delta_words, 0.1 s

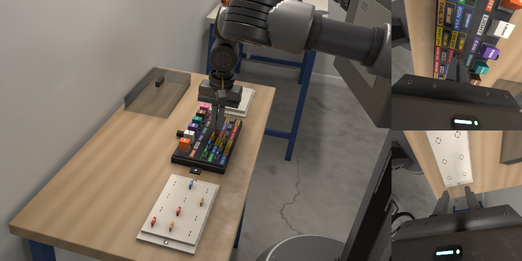R 186 488 1273, 0 100 0, -96 0 28, 38. L 99 584 966, 0 100 0, -96 0 28, 4. Camera 639, 4 53 85, 100 -7 0

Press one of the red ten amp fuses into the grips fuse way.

R right 0 L down 7 close 4
